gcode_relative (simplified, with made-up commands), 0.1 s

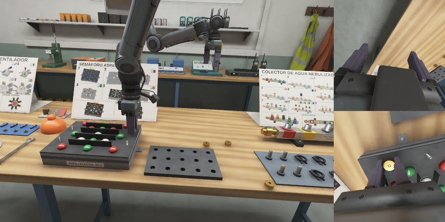R -29 -356 70, 0 0 -100, -38 -93 0, 24. L 461 -50 271, 0 0 -100, 0 -100 0, 94. Base. Camera -104 -979 399, 30 88 -38, 95 -30 4

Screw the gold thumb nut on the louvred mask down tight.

T1 G91 G1 X-0.1 Y0.0 Z-0.5 A0.0 B-0.1 C-11.5 S0.2
